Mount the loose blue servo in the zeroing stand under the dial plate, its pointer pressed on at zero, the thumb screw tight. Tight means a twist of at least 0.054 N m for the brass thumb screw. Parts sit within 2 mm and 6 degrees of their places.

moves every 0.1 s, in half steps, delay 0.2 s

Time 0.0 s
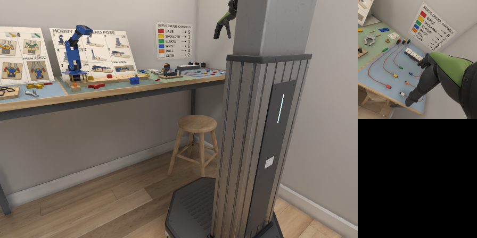C521 R563484576500600500442500581096t515488623i521606624m504606625r487607622e613376535

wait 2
Ri501500500r500489501
Ri502500500m501500500r500458494
Ri502500500m502500500r502437467
Rm502500500r503450448
Rr502479458
Rr501496480
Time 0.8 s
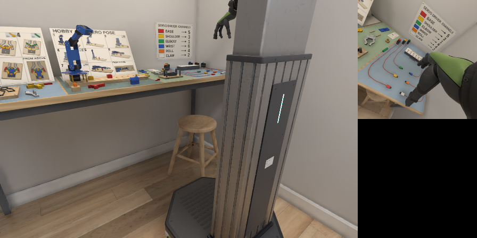C521 R563484576500600500442500581096t515488623i523605624m505606625r488562613e613376535

Rr500499493
Rt500501500i500498501m500499500r500500495
R496500495499492498500t500509501i500488501m500491500r500501496
R490500490496478495500t500511501i500486501m500488500
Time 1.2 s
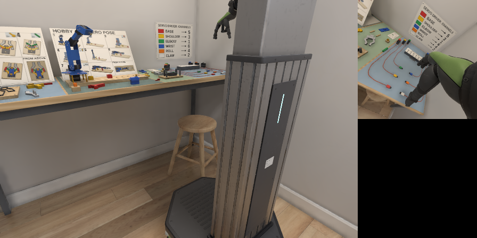C521 R563484576500600500442500581096t515488623i523606624m506606625r490539570e613376535

R483498485495462491500t500514501i501489500m500488500
R478496479494448489500t500512500i501490500m500488500
R477494474494438489500t500513500i500489500m500488500
R481490472493436491500t500513500i500489500m500488500
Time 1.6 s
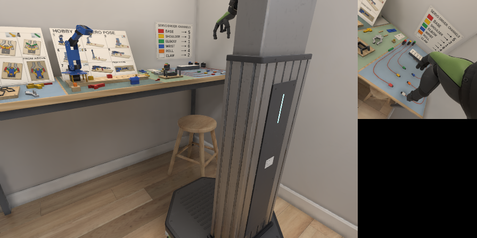C521 R562484574503600498431504572079t515499624i523591626m506595625r490540566e611375535

R482488471494436492500t500512500i500490500m500488500
R482486471493436495500t500506500i500498500m500497500
R485484471495436497500t501520497i499491499m500491498r500500498
R488480471494436499500t500499500i500498500m500499500r501500500
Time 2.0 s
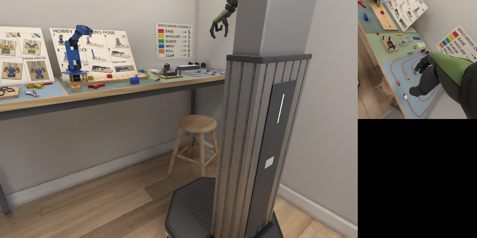C521 R558482569511599497407512535049t515515624i524578626m506580625r490540566e606371537

R489478470493436501500t501513497i499490498m500490498r500500499
R489476470492436503500t499493501i500502500m500501501r500500501
R492472471492438506500
R493470472491438507500i501505501
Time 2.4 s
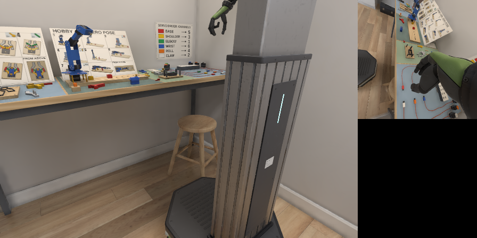C521 R555479563513599499401513489034t515524624i523572625m506573625r491540565e600368539

R493466472490438510500
R493464472491438512500
R493462472488438514500
R496458472487438515500
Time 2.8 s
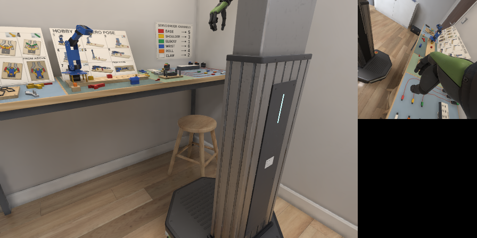C521 R553473557508600499416507446040t514520624i524575625m506575625r490540566e593365540

R496460475487446515500
R498466481488458514500
R500480487492474509500
R501492494
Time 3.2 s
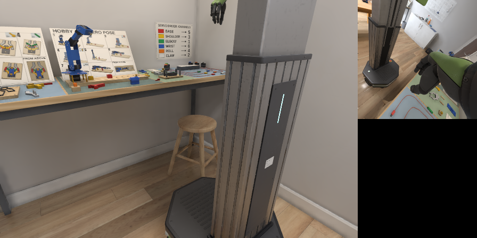C521 R552464551499600492446493416040t514520624i524575625m506575625r490540566e586362540

R500498497
hold
R500500500500500500500
R500500500 B500500503
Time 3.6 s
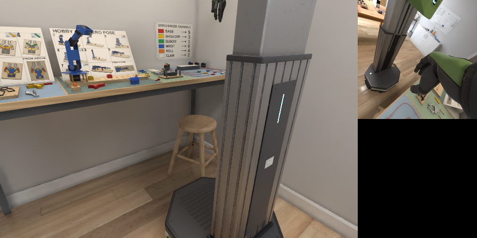C521 R552462550496599489456488411040t514520624i524575625m506575625r490540566e584362541

B500500509
B500500520
B500500530
B500500540
B500500549
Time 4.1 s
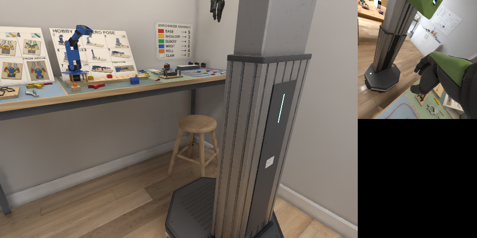C521 R549462550496599488458488410040t514520624i524575625m506575625r490540566e581362541

R497498499 B500500557
B500500565
B500500571
B500500576
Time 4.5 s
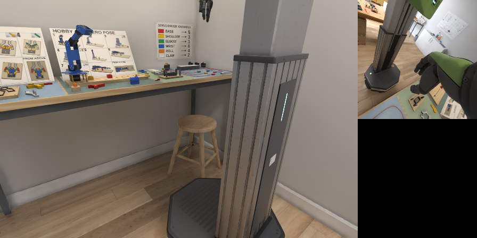C521 R532462549498599488471488405040t514520624i524575625m506575625r490540566e565362545

B500500580
R499500498 B500500583
B500500586
B500500586
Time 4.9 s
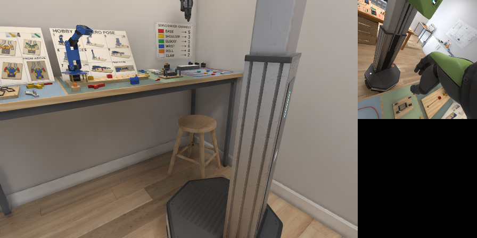C521 R505461543501599488491488401040t514520624i524575625m506575625r490540566e539362546

R500500498 B500500586
B500500583
B500500581
B500500576
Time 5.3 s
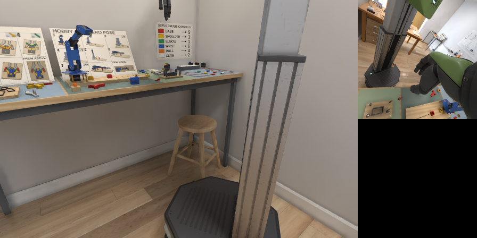C521 R477462529504599488516488402040t514520624i524575625m506575625r490540566e509362540

B500500571
B500500564
B500500557
B500500549
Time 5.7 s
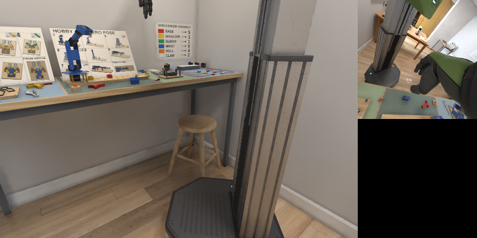C521 R456462511506599490537488408040t514520624i524575625m506575625r490540566e485362529

B500500540
B500500530
B500500520
R501500503 B500500510
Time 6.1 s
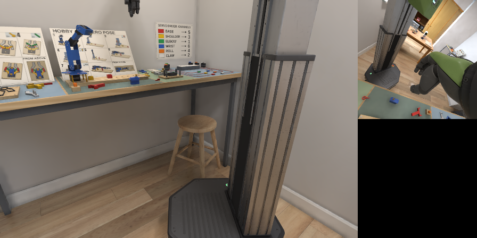C521 R444462496507599491550488414040t514520624i524575625m506575625r490540566e470362519

hold
hold
hold
hold
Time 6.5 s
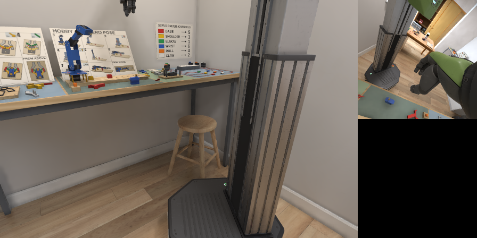C521 R441462492508599491553488416040t514520624i524575625m506575625r490540566e466362516

hold
hold
R500506500e500506500
R500516500e500516500
R500528500e500528500
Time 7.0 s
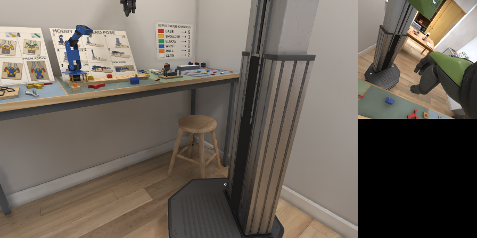C521 R442462493508599491553488416040t514520624i524575625m506575625r490540566e466362516

R500536500e500538500
R500546500e498544499
R500554500e498548499
R499556497e496550499
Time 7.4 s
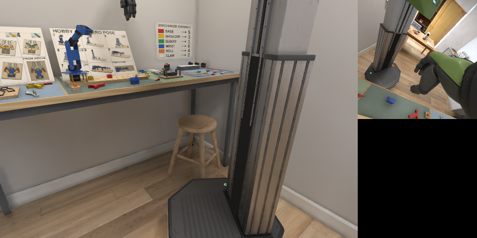C521 R442467493508599491553488416040t514520624i524575625m506575625r490540566e466367516

R499552497e498548499
R499548497e500546500
R498548499e500548500
R498548499e500546500
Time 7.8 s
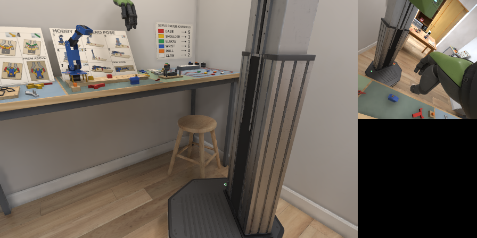C521 R442478493507599491553489416040t514520624i524575625m506575625r490540566e466377516

R498548499e500546500
R499546497e500546500
R499546497e500546500
R498550499e500548500
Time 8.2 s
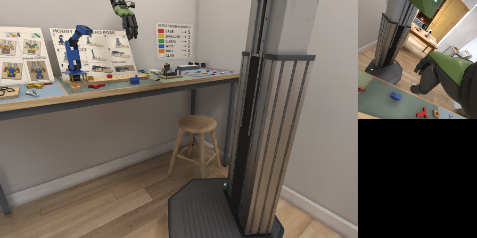C521 R442488493507599491553489416040t514520624i524575625m506575625r490540566e466387516

R498550499e500548500
R498550499e500548500
R499546497e500546500
R499546497e500546500
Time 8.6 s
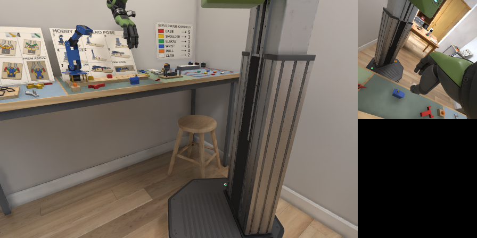C521 R442498493507599491553489416040t514520624i524575625m506575625r490540566e466397516

R498548499e500546500
R500550500e500548500
R500548500e500548500
R499544497e502546501
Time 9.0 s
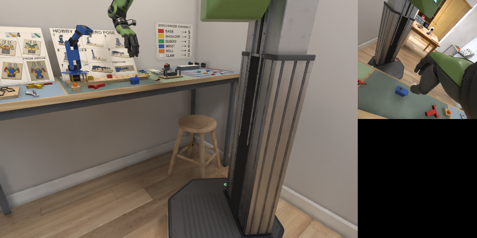C521 R442508493507599491553489416040t514520624i524575625m506575625r490540566e466407516

R498536499e502542501
R500528500e502532501
R500516500e502520501
hold
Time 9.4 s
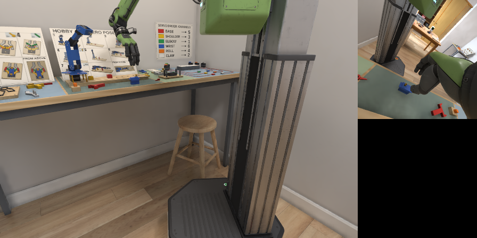C521 R442517493508599491553488416040t514520624i524575625m506575625r490540566e466417516

hold
hold
hold
R501514498503500503500
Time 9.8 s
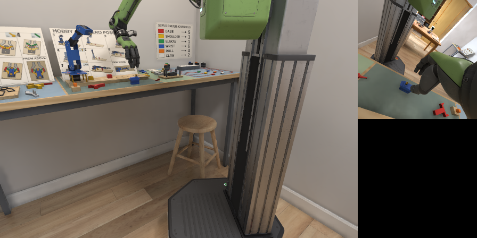C521 R442519493508599491553488416040t514520624i524575625m506575625r490540566e467419516

R501530496505500504500
R502544494508500507500
R501552496510498508500
R501548498510498508500
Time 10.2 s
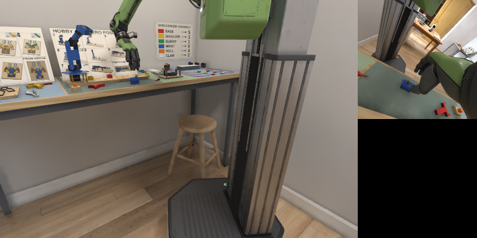C521 R442523492506600493553491416040t514520624i524575625m506575625r490540566e466420515

R501538498508500507500
R501528498507500505500
R501520498505500504500
R501512498
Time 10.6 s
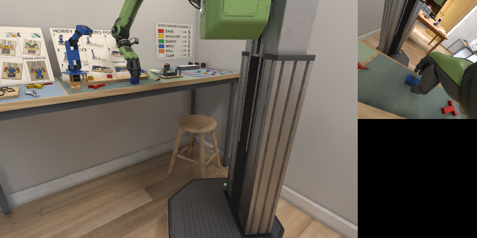C521 R442532492500600499554499416040t514520624i524575625m506575625r490540566e463423513

hold
R500500500500500500500
hold
R498500499
hold
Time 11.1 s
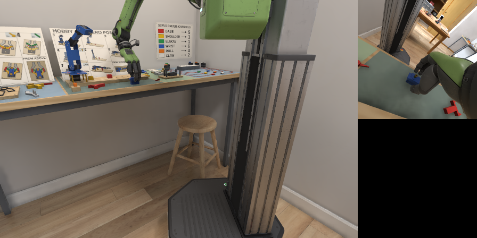C521 R442534492499600501554502416040t514520624i524575625m506575625r490540566e462424513

Rt501506500i500495500m500495500
hold
Ri500494500m500495500
Rt500504500i500494500m500495500
Rt500504500i500495500m500495500
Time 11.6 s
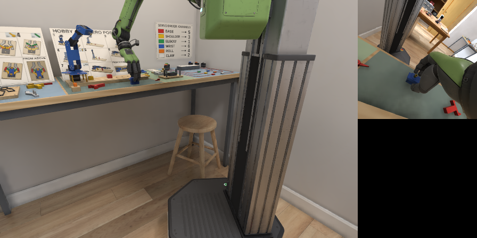C521 R442534492499600502554502416031t515524624i524570625m506570625r490540566e462424513

Rt500504500i500494500m500495500
Rt500504500i500494500m500495500
Rt500504500i500494500m500495500
Rt500499500i500498500m500495500
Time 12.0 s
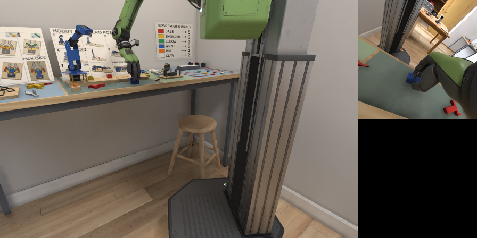C521 R442534492499600502554502416020t515529624i524563626m506565625r490540566e462424513

Rt500501499i499498499m500499499
Rt500509497i499495498m500497498r500500499
Rt501516496i499493498m500495498r500500497
Rt502519494i499491497m500493497
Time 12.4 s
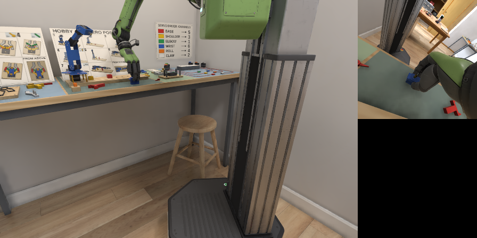C521 R442534492499600502554502416018t515528624i524561626m506561625r490540566e462424513

Rt502518495r500500497
Rt502517495m499492496r500500497
Ri498491497
R500492500499500497500r500500497
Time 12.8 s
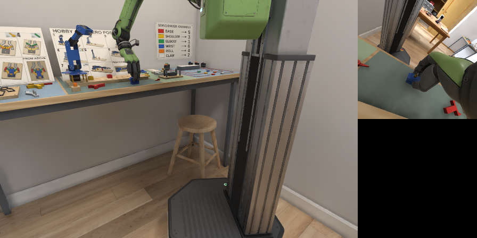C521 R442534492499600502554502416015t515531624i524560625m506561625r490540562e462424513

R500476500495502496500
R498454499490502492500m500493497r500501497
R497430501485502488500
R499424502486502486500
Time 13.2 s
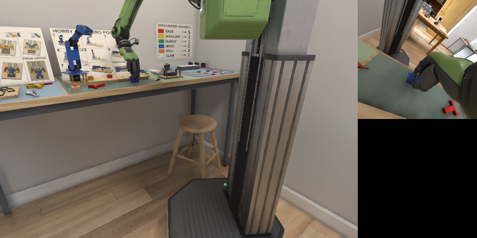C521 R442531492501600499553499416015t515531624i524560625m506561625r490540559e462423513

R500432500489502489500r500501498
R500454500492500493500
R500478500
hold
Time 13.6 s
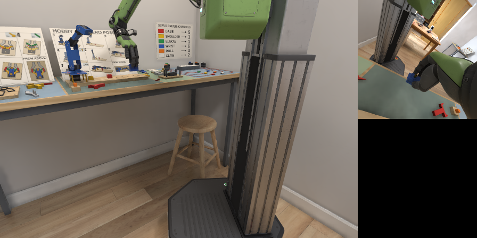C521 R442516492508599490552487416015t515531624i524560625m506561625r490542556e467418516

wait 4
R501498498
hold
hold
R500500500
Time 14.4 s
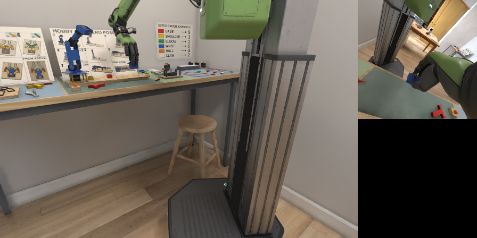C521 R442515492510599489552486416015t515531624i524560625m506561625r490542556e468417516

hold
B502500497
B506500488
B513500474
B521499459
B528499446
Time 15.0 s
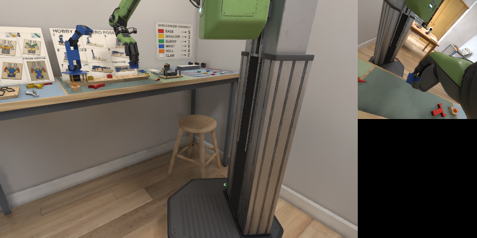C521 R442515494509599489550486415015t515531624i524560625m506561625r490542556e468417517

R498502501 B533498436
R500502502500502500500 B537498429
B540497423
B541497421
